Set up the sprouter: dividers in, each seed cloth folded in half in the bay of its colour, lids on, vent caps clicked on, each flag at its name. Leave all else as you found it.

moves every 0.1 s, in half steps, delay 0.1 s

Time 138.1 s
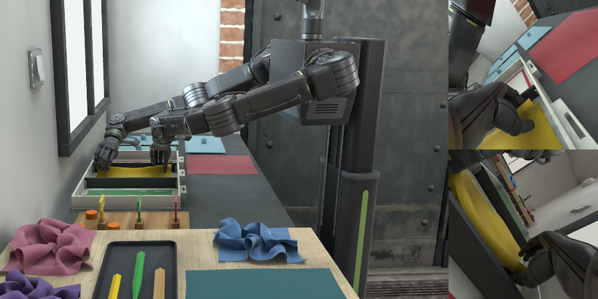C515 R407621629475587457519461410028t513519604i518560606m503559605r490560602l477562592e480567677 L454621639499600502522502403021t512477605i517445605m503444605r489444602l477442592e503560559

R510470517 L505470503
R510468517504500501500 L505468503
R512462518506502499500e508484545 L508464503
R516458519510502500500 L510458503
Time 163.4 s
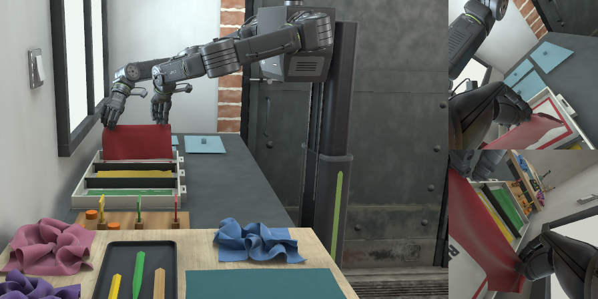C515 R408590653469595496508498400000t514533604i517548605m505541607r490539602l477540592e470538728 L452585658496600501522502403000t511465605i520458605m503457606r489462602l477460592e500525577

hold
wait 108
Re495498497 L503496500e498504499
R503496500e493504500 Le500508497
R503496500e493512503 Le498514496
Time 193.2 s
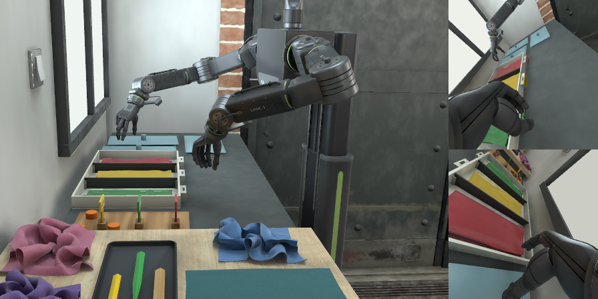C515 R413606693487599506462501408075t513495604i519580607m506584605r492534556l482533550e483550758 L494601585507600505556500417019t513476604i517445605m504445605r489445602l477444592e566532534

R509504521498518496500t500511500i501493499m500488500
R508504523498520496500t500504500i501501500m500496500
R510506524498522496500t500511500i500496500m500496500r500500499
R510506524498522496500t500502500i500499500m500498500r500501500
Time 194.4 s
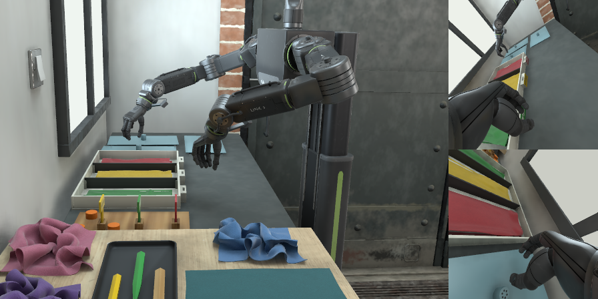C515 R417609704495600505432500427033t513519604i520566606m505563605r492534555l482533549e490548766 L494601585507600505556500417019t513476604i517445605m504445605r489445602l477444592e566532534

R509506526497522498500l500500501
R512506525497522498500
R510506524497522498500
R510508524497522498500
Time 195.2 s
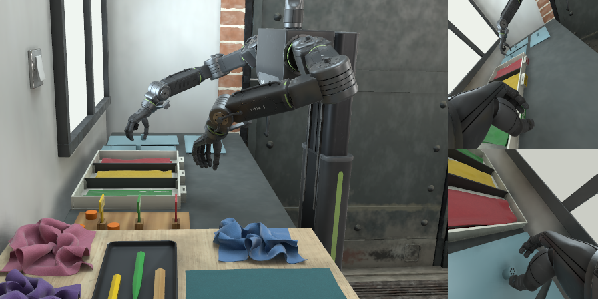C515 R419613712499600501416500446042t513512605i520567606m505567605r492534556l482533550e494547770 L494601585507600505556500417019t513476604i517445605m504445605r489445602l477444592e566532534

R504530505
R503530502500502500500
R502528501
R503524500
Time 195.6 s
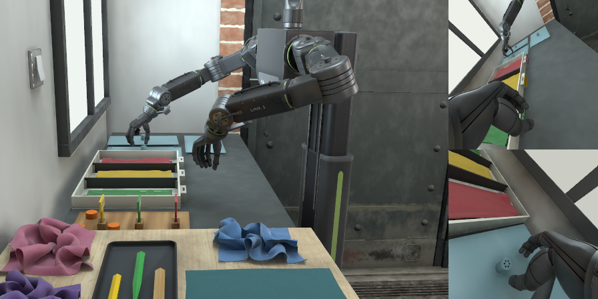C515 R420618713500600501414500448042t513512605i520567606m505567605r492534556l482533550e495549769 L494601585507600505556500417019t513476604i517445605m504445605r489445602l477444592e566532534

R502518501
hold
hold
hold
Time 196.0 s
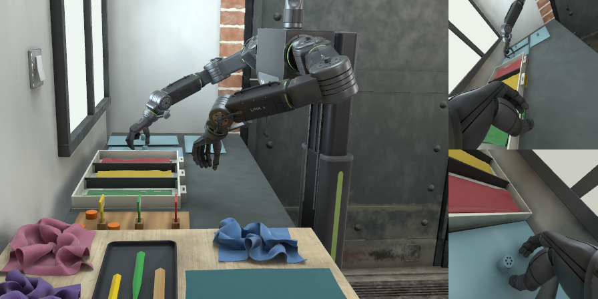C515 R420622713500600501414500449042t513512605i520567606m505567605r492534556l482533550e494551769 L494601585507600505556500417019t513476604i517445605m504445605r489445602l477444592e566532534

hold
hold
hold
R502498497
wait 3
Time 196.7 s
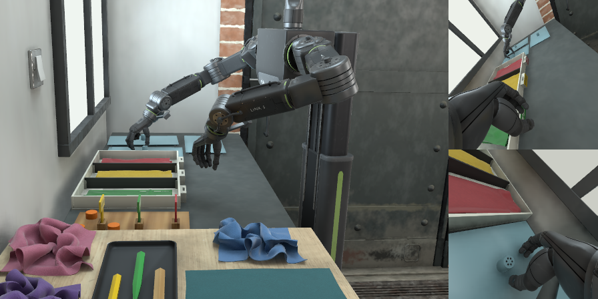C515 R420622713500600501414500449042t513512605i520567606m505567605r492534556l482533550e494551768 L494601585507600505556500417019t513476604i517445605m504445605r489445602l477444592e566532534

hold
R506498499
R511498495
R517500493
R524500490
R527500490
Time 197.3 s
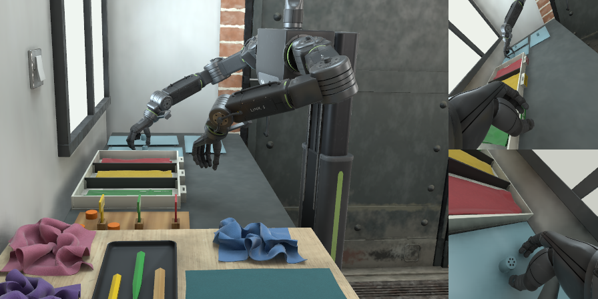C515 R421622712500600501414500449042t513512605i520567606m505567605r492534556l482533550e495551769 L494601585507600505556500417019t513476604i517445605m504445605r489445602l477444592e566532534

R527500490
R524500490
R517498493
R511498495
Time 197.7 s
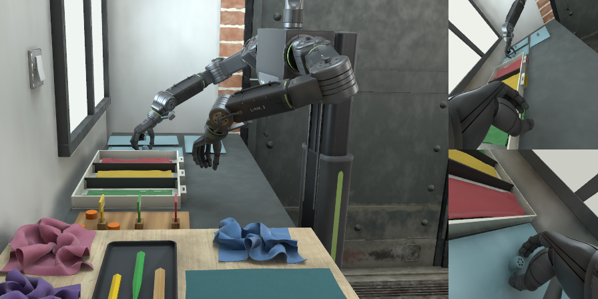C515 R425622711500600501414500449042t513512605i520567606m505567605r492534556l482533550e496551770 L494601585507600505556500417019t513476604i517445605m504445605r489445602l477444592e566532534

hold
hold
hold
R503502500498498499500t500506500i500495500m500495500
hold
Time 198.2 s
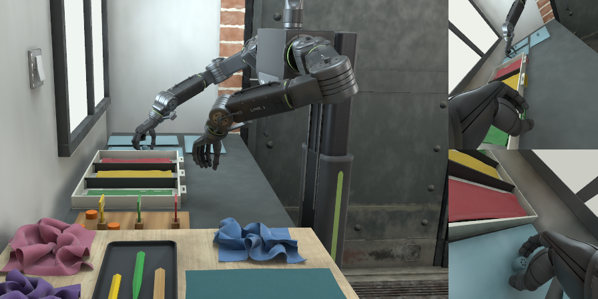C515 R426622710500600501414500449042t513512605i520567606m505567605r492534556l482533550e497551770 L494601585507600505556500417019t513476604i517445605m504445605r489445602l477444592e566532534

Ri500494500m500495500
R502500501t500505500i500494500m500495500
Rt500504500i500494500m500495500
Rt500504500i500494500m500495500
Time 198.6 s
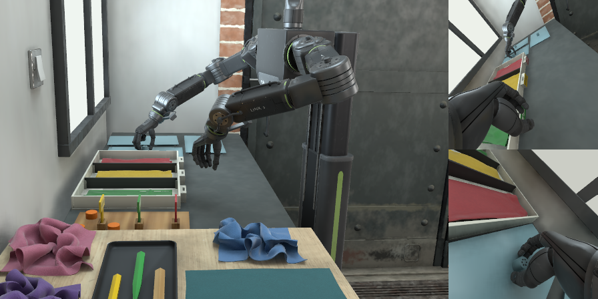C515 R426623710500600500415500448028t513519605i520559606m505560605r492534556l482533550e496551770 L494601585507600505556500417019t513476604i517445605m504445605r489445602l477444592e566532534

Rt500504500i500494500m500495500
Rt500505500i500494500m500495500
Ri500494500m500495500
Rt500505500i500499500m500499500
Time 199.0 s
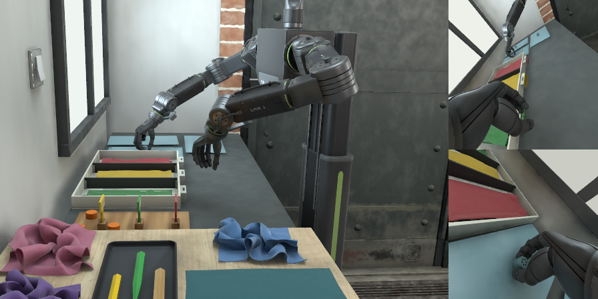C515 R426623710500600500415500448017t513524605i520553606m505554606r492534556l482533550e496551770 L494601585507600505556500417019t513476604i517445605m504445605r489445602l477444592e566532534

Rt500507498i499495498m500497498
Rt502520492i498488495m499490495r500500498l500500499
Rt504531485i497482492m499484492l500500498
Rt504534483i497481492m499483492r500500497l501500498
Ri496481492m499483492l501500498
Rt504533483i495484493r500500498l501500498
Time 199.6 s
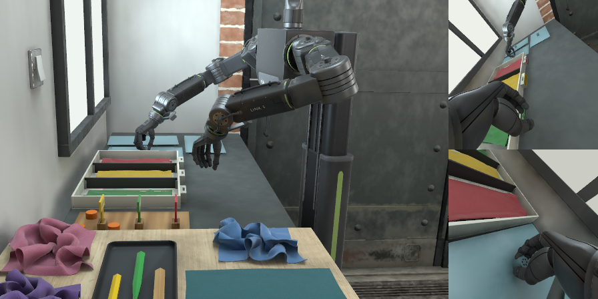C515 R426623710500600500415500448011t513527604i523547604m505553605r492534553l482533548e496551770 L494601585507600505556500417019t513476604i517445605m504445605r489445602l477444592e566532534

Ri494490495m500481490r500500498l500500498
Rt506531483m502480490r500500498l500500498
R502496501
R500492503i496489495r500500498l500500498
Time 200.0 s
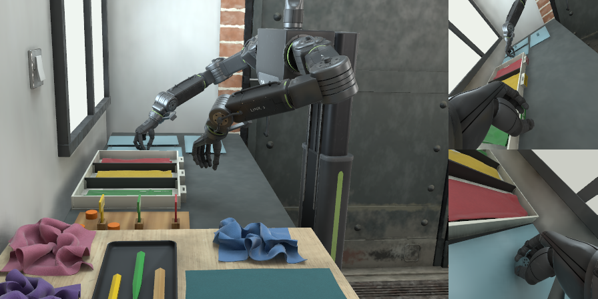C515 R426623710500600500415500448008t511529603i521545604m501554605r492533551l482533545e496551770 L494601585507600505556500417019t513476604i517445605m504445605r489445602l477444592e566532534

R500484503
R498478503t506530484m503479489r500501498l500501498
R496470502
R494462501
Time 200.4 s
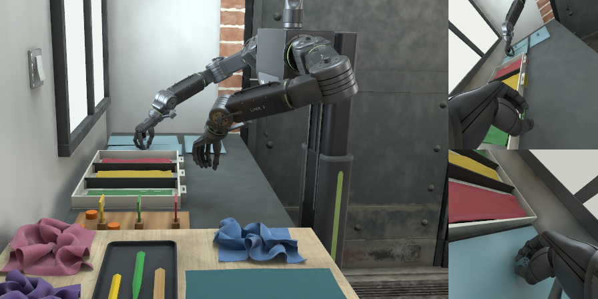C515 R426620710500600500415500448008t512529603i520546604m503555606r492534549l482534543e497550771 L494601585507600505556500417019t513476604i517445605m504445605r489445602l477444592e566532534

R494456501t505526487i497489495m501479489r500501499l500501499
R494454501t505528486i497488494m500478488
R496458499t506529484i497487494m501477487
R495462497t504531484i497485494m503476487r499501499
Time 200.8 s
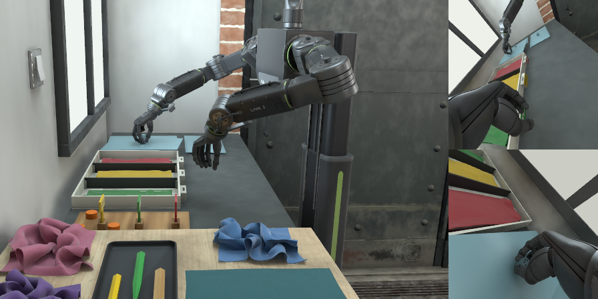C515 R425614711500600500415500448008t513530603i520546604m501554606r492535548l482535542e497547772 L494601585507600505556500417019t513476604i517445605m504445605r489445602l477444592e566532534

R497472498m501476487
R498478499
R500484500
hold
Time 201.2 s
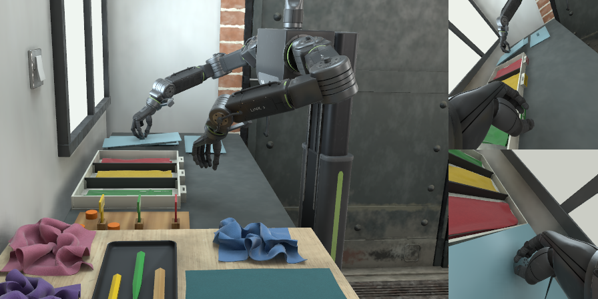C515 R424609710500600500415500448007t512529604i522542604m506555606r491536547l482535542e496546772 L494601585507600505556500417019t513476604i517445605m504445605r489445602l477444592e566532534

Rt506532483i495490495
hold
hold
R501498498499502502500t510533483i499491496m497474485
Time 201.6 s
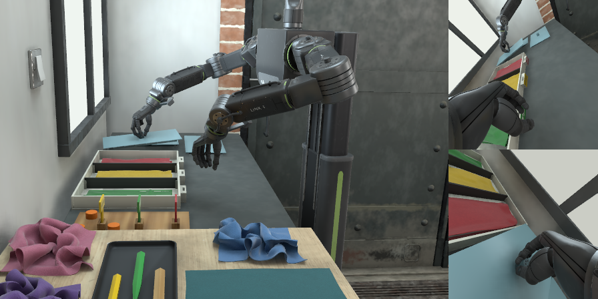C515 R424609710500600500415500448000t511536602i517540603m506548604r491536547l482535542e496545772 L494601585507600505556500417019t513476604i517445605m504445605r489445602l477444592e566532534

R502498497t506524486i499487493m499491495
R503498495499506504500i498486493m499491496
R503498492499508504500t500496504i501500501m501503504r501498509l501498508
R503496492500510507500t501496504i501501502m502503504
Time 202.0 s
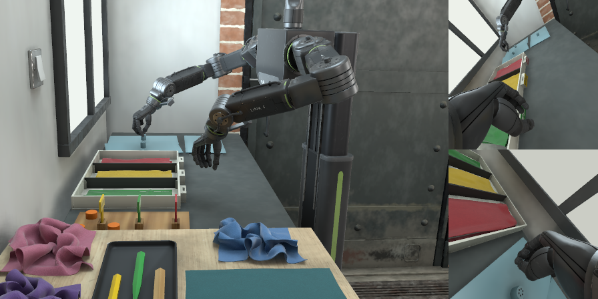C515 R424608709499600500414499450000t512540601i520540603m504542601r491536547l482535542e496546772 L494601585507600505556500417019t513476604i517445605m504445605r489445602l477444592e566532534

R503496490500510507500t501497503m501500502r500499507
R504496491501510508500t501503499i499498499l500500502
R503498492t501504499m500498499r500500498l500500499
Ri499498499l500500498
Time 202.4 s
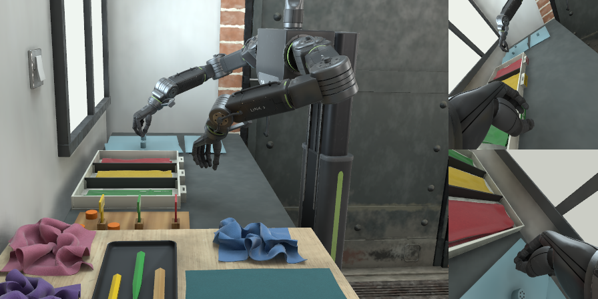C515 R424608708495600500411496455000t512537604i520542605m505544605r492534555l482533550e497547772 L494601585507600505556500417019t513476604i517445605m504445605r489445602l477444592e566532534

Rr500500497
Rl500500498
hold
R501500506500498500500t501496500i500504501m500504500
R502502511501496498500t501485501i501514501m500514501r500500502l500500501
R501504520502494497500t501477501i501524501m500519501l500499502
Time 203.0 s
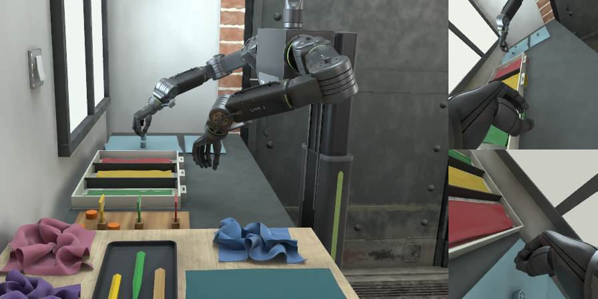C515 R424608708494600500411495455000t512537604i520543605m505545605r492534552l482533547e497547772 L494601585507600505556500417019t513476604i517445605m504445605r489445602l477444592e566532534

R499506526502490497500t500480500i500516499m500517500
R499510533504488498500i499511499r500500502l500500501
R498510538505488496500l500501501
R498512538505488496500
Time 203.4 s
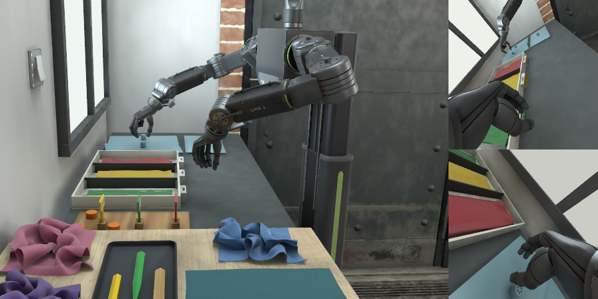C515 R423609711496600502413497451037t513515605i520563605m505565605r492534554l482532549e497546773 L494601585507600505556500417019t513476604i517445605m504445605r489445602l477444592e566532534

R497512539505486496500
R497516535505488496500
R498518530503490495500
R499522522502492497500
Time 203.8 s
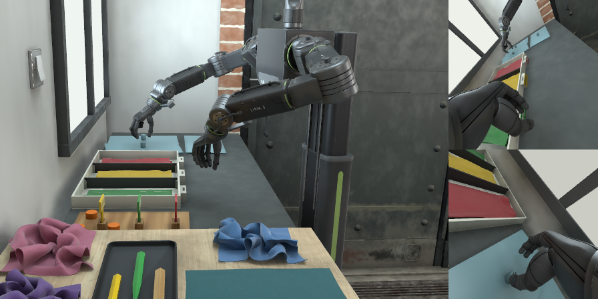C515 R423612718498600504417501444040t513513604i520565605m505566605r492534556l482533550e498544774 L494601585507600505556500417019t513476604i517445605m504445605r489445602l477444592e566532534

R500524514
R501524508
R502524504
R503524502
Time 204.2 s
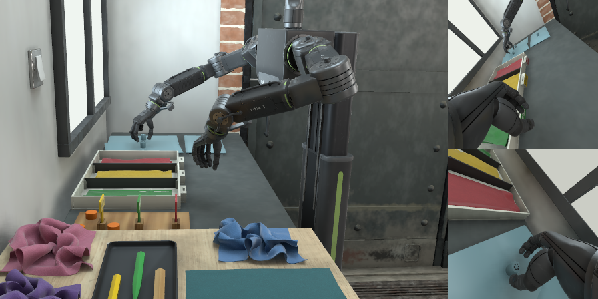C515 R422616721499600505419502441040t513513604i520565605m505566605r492534556l482533550e498545773 L494601585507600505556500417019t513476604i517445605m504445605r489445602l477444592e566532534

R502524501
R502520501
R502516501
hold
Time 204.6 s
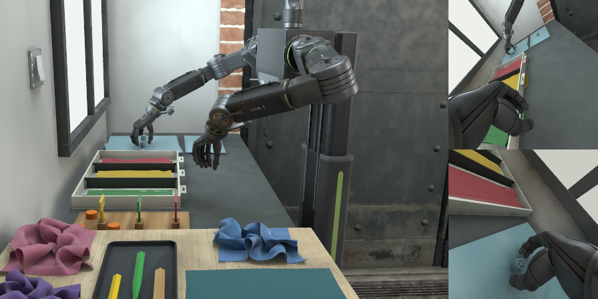C515 R422620721499600505419503441040t513513604i520565605m505566605r492534556l482533550e498547773 L494601585507600505556500417019t513476604i517445605m504445605r489445602l477444592e566532534

hold
hold
hold
Rt500506500i500494500m500495500
Rt500511500i500489500m500489500
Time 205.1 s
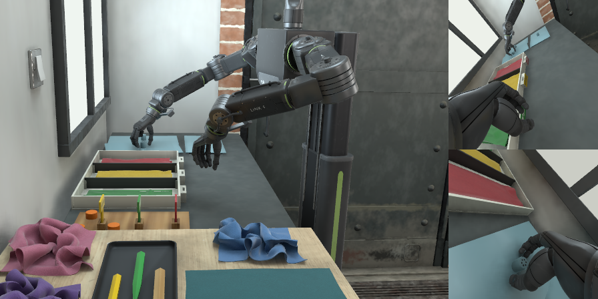C515 R423621721499600505419503441040t513513604i520565605m505566605r492534556l482533550e497547772 L494601585507600505556500417019t513476604i517445605m504445605r489445602l477444592e566532534

Rt500504500i500498500m500497500
Rt501517496i499492498m500492498r500500498l501500499
Rt500502500i500496500m500497500r500501500l501500500
Rt500501500m500496500r500500501
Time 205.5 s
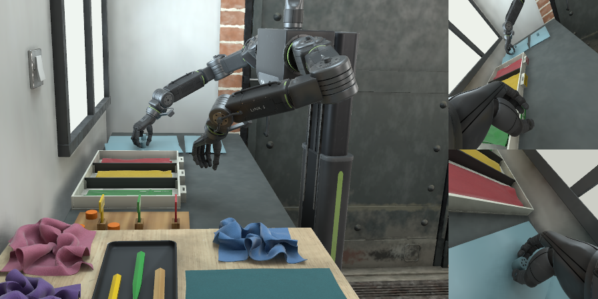C515 R423621721499600505419503441019t513526603i519556605m505557604r492534555l482533549e497547772 L494601585507600505556500417019t513476604i517445605m504445605r489445602l477444592e566532534

Rt500502500i500499500m500498500r500500501
Rt502520493i499491497m499491496r500500498l500500499
Rt504532484i498485493m499485492l500500498
Rt503528487i498486495m499487494
Rt503525488m500485494r500500498l500500498
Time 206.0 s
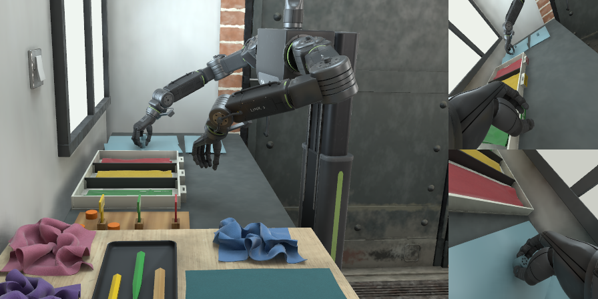C515 R423621721499600505419503441013t513529603i520553604m505555604r492534554l482533548e497547772 L494601585507600505556500417019t513476604i517445605m504445605r489445602l477444592e566532534

Rt502518493i498491497m500489496r500500498l501500498
Rt501512496i499494498m500493498r500500498
Rt500509497i499496499m500494498r500500498l500500498
Rt500506499i499497500m500496499r500500498l500500498
Rt500504499i499498500r500500498
Rt500503499m500496499r500500498l500501498
R503496500t500503499i500498499m500497499r500501498l500501499
R503492500497502500500t500502499i500499499
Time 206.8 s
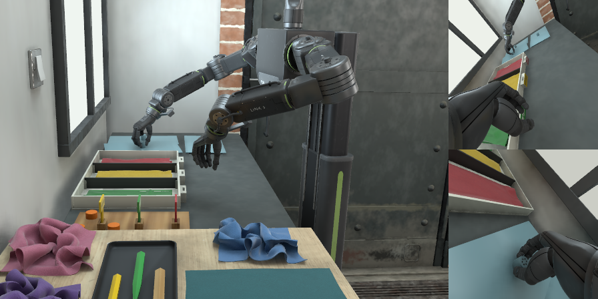C515 R422621721499600505419502441015t513527604i520554605m505555605r492534549l482533544e497547772 L494601585507600505556500417019t513476604i517445605m504445605r489445602l477444592e566532534

R501486498496502499500t500503499r499501500
R502482497496502499500t500506499i500498500m500496499r499501500
R502478497494502498500t501510497i499496499m500495498l500501500
R502478497494504501500t501512497i499495499m500494498r500501499l500501499
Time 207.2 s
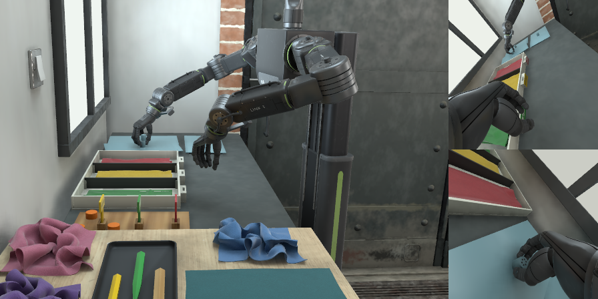C515 R422620721500600504418502442016t513526604i520554605m505555605r491535549l482534544e498547773 L494601585507600505556500417019t513476604i517445605m504445605r489445602l477444592e566532534

R502480497494504501500
R502484497i499494499m500493498r500501499
Rt500510497
R501494498498500499500t500507498i500496499m500495498
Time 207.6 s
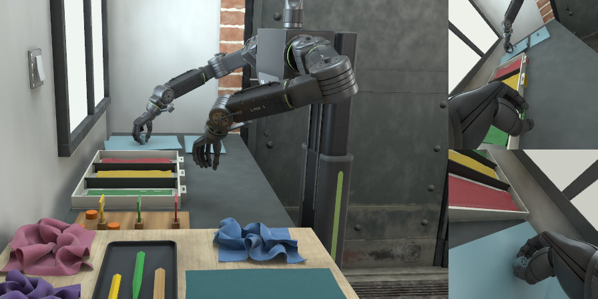C515 R423617720500600501417500444014t513528604i520553605m505555605r491536548l482535543e498545774 L494601585507600505556500417019t513476604i517445605m504445605r489445602l477444592e566532534

Rt500505498i500498499m500496498
Rt500503499i500499499m500497499l500500501
Rt500502499m500498499r500499501l500499501
Ri499500500r500499502l500499502
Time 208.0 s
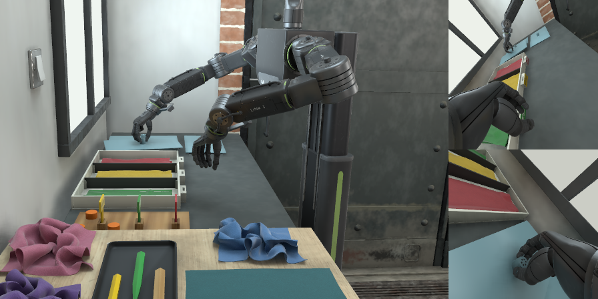C515 R423616720500600500417500444015t513526604i520553605m505554605r491536547l482535543e498545774 L494601585507600505556500417019t513476604i517445605m504445605r489445602l477444592e566532534

R503496500t500504499m500497499r500499502
R503492500499502502500t500508498i500498500m500496499
R502488497499506502500t500510497i500496499m500495498r500501499l501500499
R502486494499508502500t500496502i501501501m500502501r500499506l501499505
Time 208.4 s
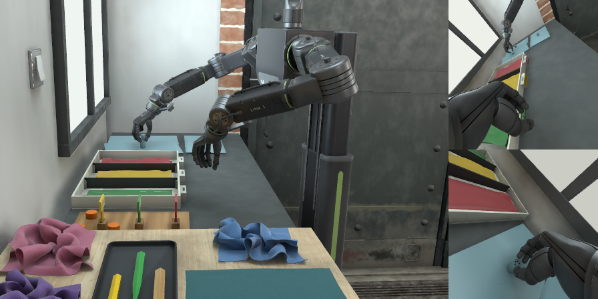C515 R423616720500600500417500444011t513529603i519553605m505552604r491535550l482534545e498545774 L494601585507600505556500417019t513476604i517445605m504445605r489445602l477444592e566532534

R501484491500512500500t500492502r500499506
R501482491500514500500t500492502r500499505
R501478488497514500500i500501500
R501478488497514500500
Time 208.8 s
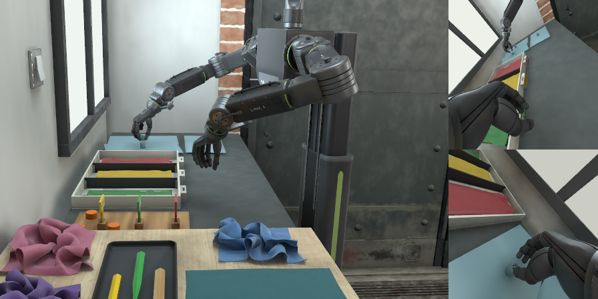C515 R422613719500600500414499449016t512526604i520554606m505554605r492534555l482533549e499545774 L494601585507600505556500417019t513476604i517445605m504445605r489445602l477444592e566532534

R500482493
hold
hold
hold
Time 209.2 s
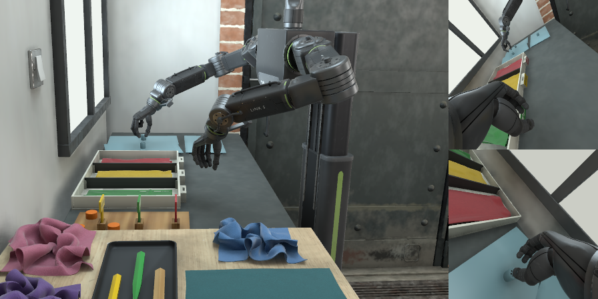C515 R422611718499600498411499454017t512525604i520554606m505554605r492534555l482533550e499544774 L494601585507600505556500417019t513476604i517445605m504445605r489445602l477444592e566532534

R502500501500498500500t500496500i500504500m500504500
R503502502502496501500t500491500i500508500m500509500
R503504502503494500500
R502504504503492500500i500505500
R502506504503490500500
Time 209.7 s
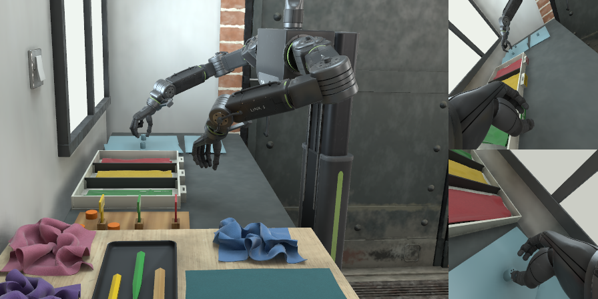C515 R422611718499600499412499453031t512518604i520561606m505561605r492534555l482533550e499544774 L494601585507600505556500417019t513476604i517445605m504445605r489445602l477444592e566532534

R502506504504490501500
R503506502504490501500
R503504502504490501500
R504504505503490500500
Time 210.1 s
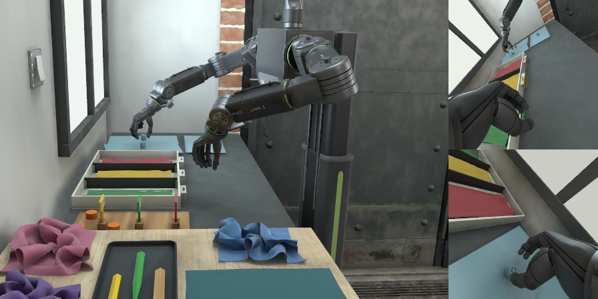C515 R422612718500600501415500448034t512516604i520563606m505563605r492534555l482533550e498544774 L494601585507600505556500417019t513476604i517445605m504445605r489445602l477444592e566532534

R504504505503490500500
R504506505504490501500
R502508504504492501500
R502512504504492501500
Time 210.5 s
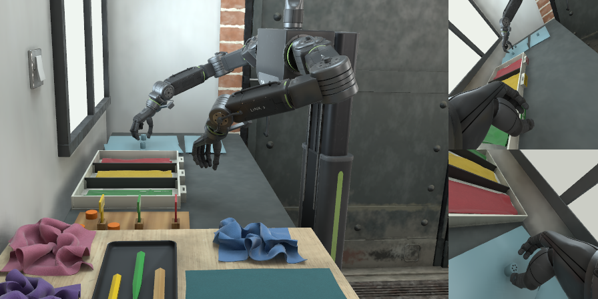C515 R423613719499600503418501443034t512516604i520563606m505563605r492534555l482533550e498544774 L494601585507600505556500417019t513476604i517445605m504445605r489445602l477444592e566532534

R502518504503494500500
R503522502
R503524502
R502524501
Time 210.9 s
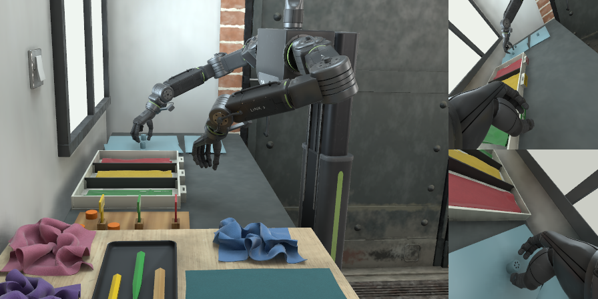C515 R423616720499600505420503440034t512516604i520563606m505563605r492534555l482533550e498546773 L494601585507600505556500417019t513476604i517445605m504445605r489445602l477444592e566532534

R502524501
R502522501
R502518501
hold
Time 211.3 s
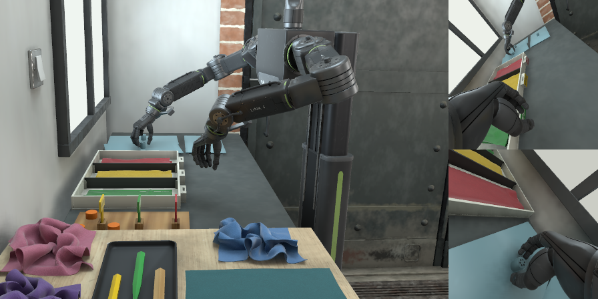C515 R423620720500600505420503440034t512516604i520563606m505563605r492534555l482533550e497547772 L494601585507600505556500417019t513476604i517445605m504445605r489445602l477444592e566532534

R502504501
hold
hold
Rt500503500i500496500m500497500
Rt500509500i500494500m500491500
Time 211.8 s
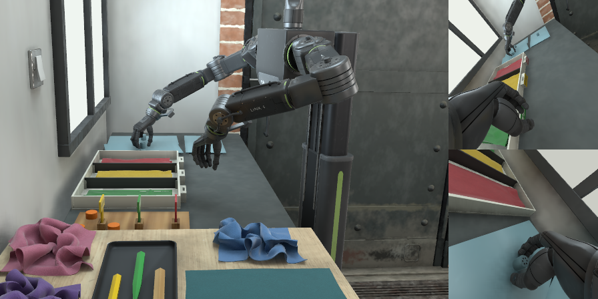C515 R423622720499600505420503440034t512516604i520563606m505563605r492534555l482533550e497548772 L494601585507600505556500417019t513476604i517445605m504445605r489445602l477444592e566532534

Rt500510500i500494500m500489500
Rt500504500i500494500m500494500
Rt500503500i500494500m500496500
Rt501504499i499496499m500496498
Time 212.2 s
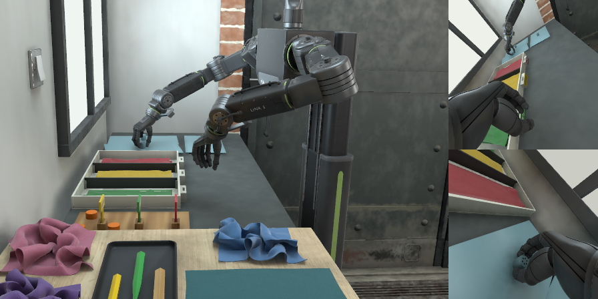C515 R423622720499600505420503440019t512524604i520556606m505554606r492534555l482533550e497548772 L494601585507600505556500417019t513476604i517445605m504445605r489445602l477444592e566532534

Rt502515495i499493497m500492496r500500498l500500498
Rt502522492i498491496m500489495
Rt502520492r500500497
Rt502520492i498490497m499489495l501500498
Ri499490497m499488495r500500498
Rr500500498l501500498
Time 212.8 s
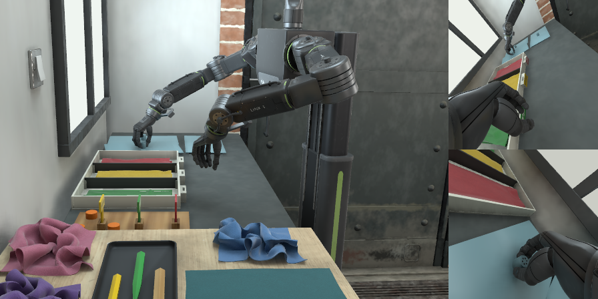C515 R423622720499600505420503440014t513526604i519553605m505553605r492534552l482533548e497548772 L494601585507600505556500417019t513476604i517445605m504445605r489445602l477444592e566532534

hold
Rt502518494i498491497m500489496r500500498l500500498
Rt502517494i498492497m500490496r500500498
Rt502516494m500491496r500500498l500500498
R503496500t501515495i499493498r500501498l500501499
R502492501497502500500l500501499
